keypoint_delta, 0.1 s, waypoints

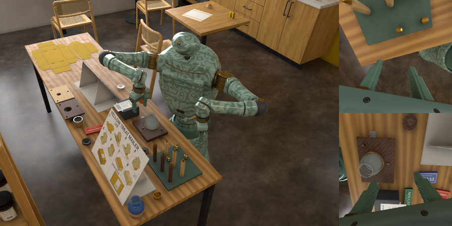R -127 1067 1291, 0 100 -1, -67 -1 -74, 70. L 206 1100 1107, 1 100 1, -6 0 100, 50. Base. Camera 1292, 3 65 76, 100 -4 0

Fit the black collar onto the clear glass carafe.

R420501528517500495484501509 L500500500500501499500501499 B500500500
